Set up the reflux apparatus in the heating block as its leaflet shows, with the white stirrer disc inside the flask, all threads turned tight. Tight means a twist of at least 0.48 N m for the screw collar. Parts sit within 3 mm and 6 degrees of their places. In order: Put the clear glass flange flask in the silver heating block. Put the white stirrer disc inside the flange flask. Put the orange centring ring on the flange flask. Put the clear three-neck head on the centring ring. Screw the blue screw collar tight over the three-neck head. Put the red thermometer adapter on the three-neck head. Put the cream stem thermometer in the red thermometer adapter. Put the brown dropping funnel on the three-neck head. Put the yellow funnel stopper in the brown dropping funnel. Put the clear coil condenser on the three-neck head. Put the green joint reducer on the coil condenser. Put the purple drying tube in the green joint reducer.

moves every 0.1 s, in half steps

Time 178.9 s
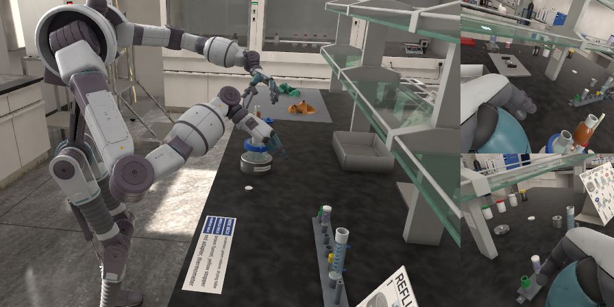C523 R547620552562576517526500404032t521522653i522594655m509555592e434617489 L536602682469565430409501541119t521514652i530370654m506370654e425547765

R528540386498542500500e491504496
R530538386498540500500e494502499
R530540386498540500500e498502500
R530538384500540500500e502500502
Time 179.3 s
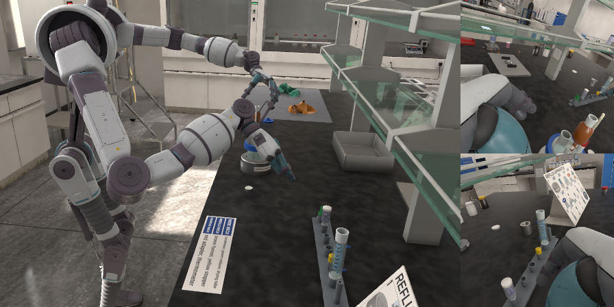C523 R553627528564577499499500400032t521522653i522594655m509555592e432617488 L536602682469565430409501541119t521514652i530370654m506370654e425547765

R530542384500538500500e505500503
R530540384500538500500e509498506
R532538384498536500500e514496507
R530540386498534500500e518496507
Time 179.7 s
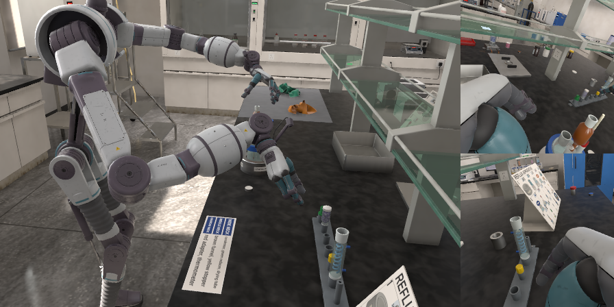C523 R559636504561577483474500403032t521522653i522594655m509555592e433616488 L536602682469565431409501541119t521514652i530370654m506370654e425547765

R530540386500530500500e520494506
R531538390500528500500e522490506
R527532401500524500500
R522528418500518500500
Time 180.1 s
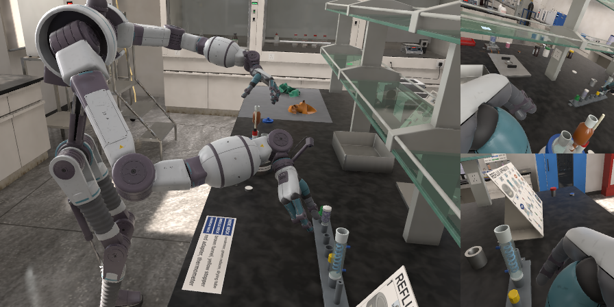C523 R564643481557577472456500410032t521522653i522594655m509555592e437615489 L536602682469565431409501541119t521514652i530370654m506370654e425547765

R515520444500512500500
R511512465
R505506485500504500500
hold
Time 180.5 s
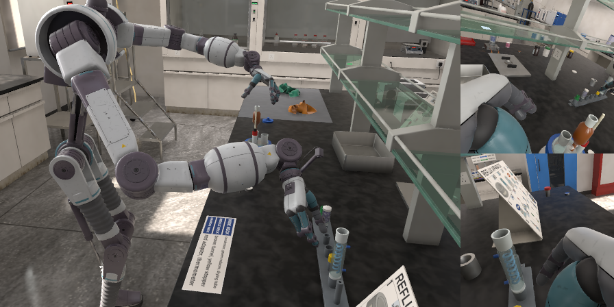C523 R567646472555578469451500413032t521522653i522594655m509555592e439614490 L536602682469565431409501541119t521514652i530370654m506370654e425547765

hold
hold
hold
R505506497t500505500i500496500
R513516491498500498500t500507500i500495500
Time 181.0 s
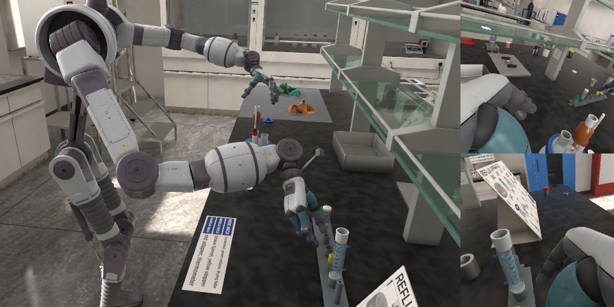C523 R567647472555578469450500413031t521523653i522593655m509555592e440614490 L536602682469565431409501541119t521514652i530370654m506370654e425547765

R522532486i500495500
R529544480t500505500i501495500e516496511
R533548479500498500500t500504500i501495500
R533544479t500504500i501495500
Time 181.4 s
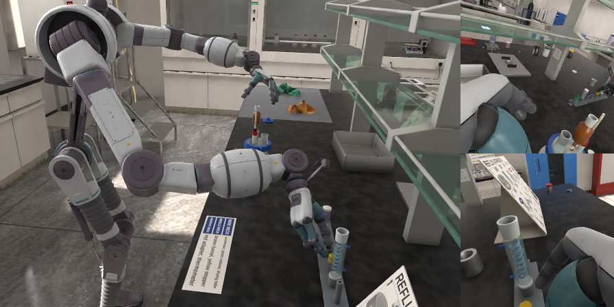C523 R572654468555577468450500413020t521530653i523587655m509555592e443614493 L536602682469565431409501541119t521514652i530370654m506370654e425547765

R524536487t500504500i500495500
R516524491t500504500i500495500
R507510495t500504500i500495500
Rt500504500i501495500
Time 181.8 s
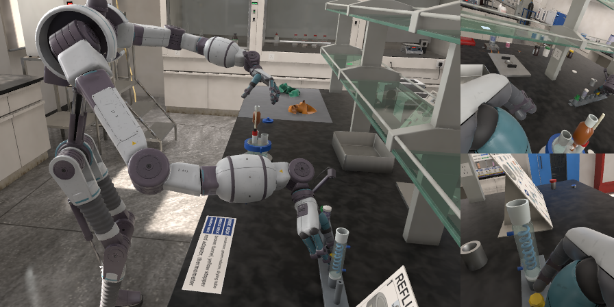C523 R576660466555577469451500413012t522535653i523581655m509555592e446613496 L536602682469565431409501541119t521514652i530370654m506370654e425547765

Rt500505500i501495500
Rt500505500i501495500
Rt499500500i500495500
Rt500502499i500498499
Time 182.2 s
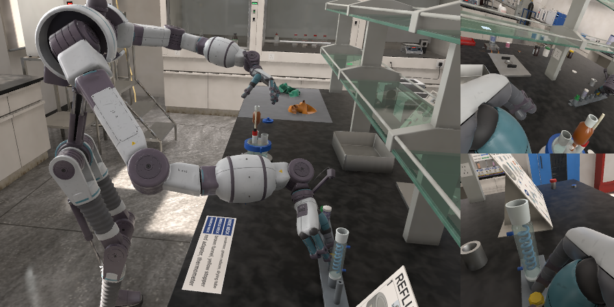C523 R576660466555577469451500413007t522538654i524576655m509555592e446613495 L536602682469565431409501541119t521514652i530370654m506370654e425547765

Rt500507498i500495498m500500499
Rt501512497i501493497m500499496
Rt501512497i501491497
Rm500500496
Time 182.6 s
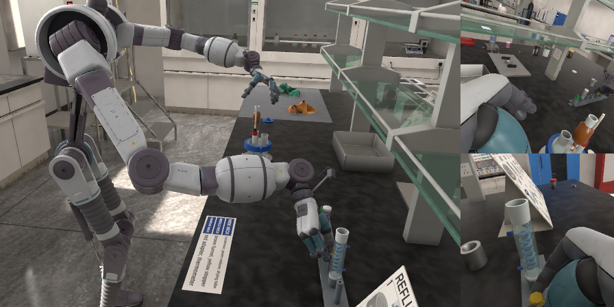C523 R576660466555577469451500413005t521539653i524575654m509554589e446613496 L536602682469565430409501541119t521514652i530370654m506370654e425547765

R500500500m500500496
R500496500m500500496
R500486500m500500496
R500468502
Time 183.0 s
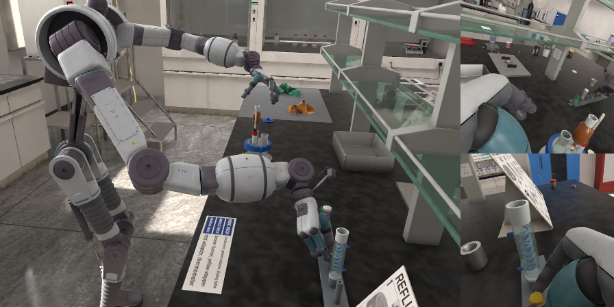C523 R576659466555577469451500413005t521539653i524575654m509554584e446613495 L536602682469565431409501541119t521514652i530370654m506370654e425547765

R499448504m500500496
R493440524500496500500
R486444552500488500500e482498479
R478452584500480500500m500501498e473504479
